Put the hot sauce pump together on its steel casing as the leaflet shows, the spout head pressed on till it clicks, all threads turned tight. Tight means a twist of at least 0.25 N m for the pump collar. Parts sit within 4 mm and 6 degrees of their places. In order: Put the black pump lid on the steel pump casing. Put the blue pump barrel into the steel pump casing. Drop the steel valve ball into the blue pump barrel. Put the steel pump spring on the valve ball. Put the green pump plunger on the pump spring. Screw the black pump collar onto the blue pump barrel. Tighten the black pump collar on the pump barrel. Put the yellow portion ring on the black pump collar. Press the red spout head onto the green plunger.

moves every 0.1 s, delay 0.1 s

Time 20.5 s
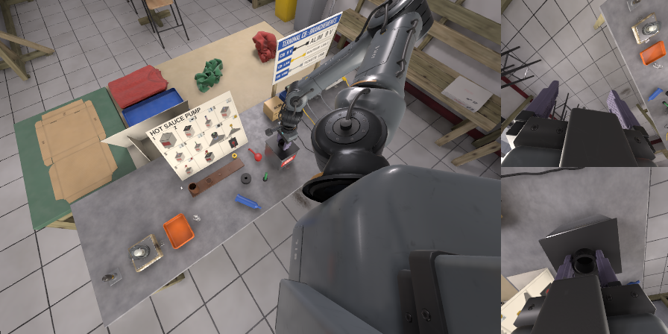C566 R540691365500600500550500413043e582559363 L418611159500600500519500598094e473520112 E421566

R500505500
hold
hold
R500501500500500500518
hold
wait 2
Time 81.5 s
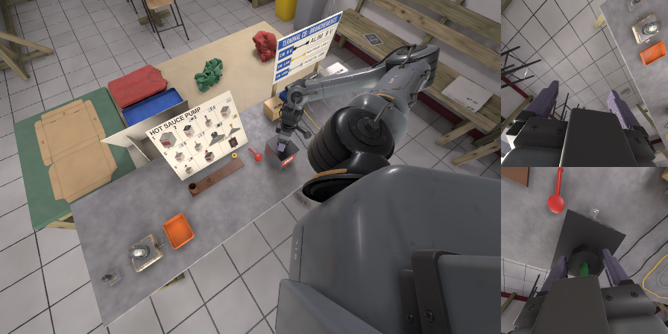C566 R540689365500600500520500598066e599576350 L418611159500600500519500598094e473520112 E421566

R500500500500451500500e493489507
R500500500500450500500
R500500500500450500500e492489507
R500500500500451500500
R500500500500451500500e495491505
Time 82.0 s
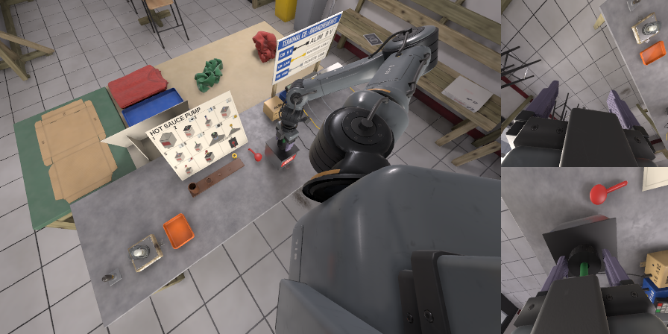C566 R540689365500600500431500573066e595569355 L418611159500600500519500598094e473520113 E421566

R500500500500450500500
R500500500500450500500e493491504
R500500500500451500500
R500500500500451500500e493491505
R500499501500450500500
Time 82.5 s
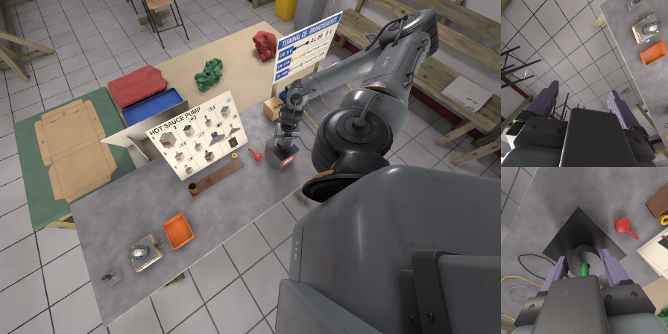C566 R540689365500600500401500485066e591565358 L418611159500600500519500598094e473520113 E421566

R500500500500451500500e494493504
R500500500500451500500
R500500500499450500500e495493503
R500500500499452500500
R500500500500468500500
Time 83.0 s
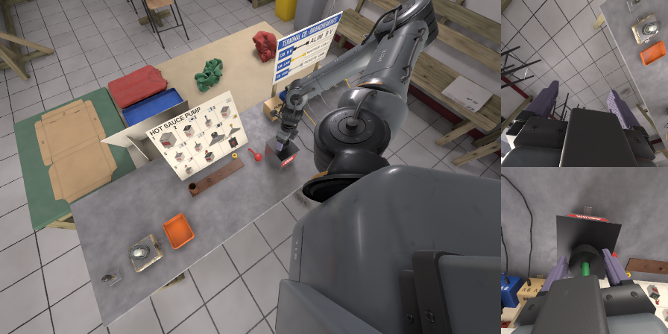C566 R540688365500600500454500411066e587560360 L418611159500600500519500598094e473520113 E421566

R500500500500488500500
hold
R500500500500500500460
R500500500500500500460
R500500500500500500460
hold
R500500500500500500460
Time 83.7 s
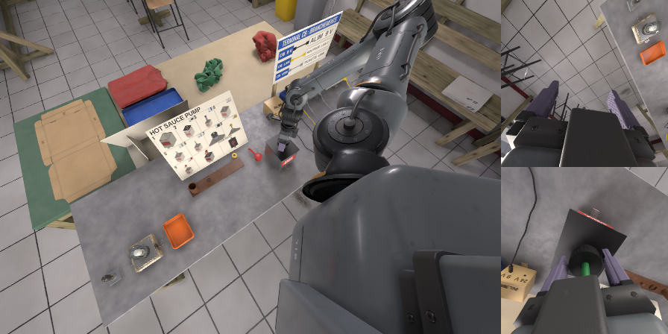C566 R540688365500600500464500407055e586560360 L418611159500600500519500598094e473520113 E421566

R500500500500500500490
R500500500500502500490
R500500500500517500490
R500500500500537500500e509506495
R500500500500548500500
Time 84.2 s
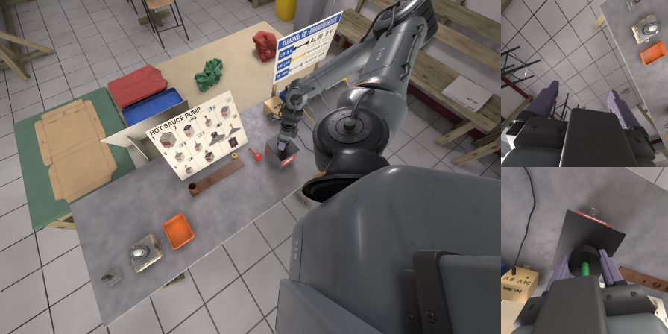C566 R540688365500600500447500415054e588561360 L418611159500600500519500598094e473520113 E421566

R500500500500550500500
R500500500501550500500e507507496
R500500500501550500500
R500500500500550500500e508509495
R500500500500550500500
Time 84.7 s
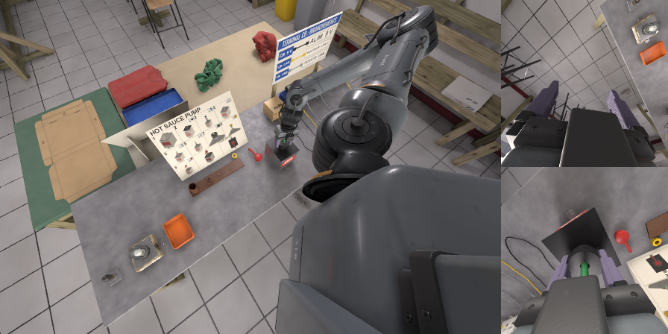C566 R540689365500600500400500495054e591566357 L418611159500600500519500598094e473520113 E421566

R500500500500549500500e508511493
R500500500500549500500
R500500500500550500500e507512493
R500500500500550499500
R500500500500550500500e506510494
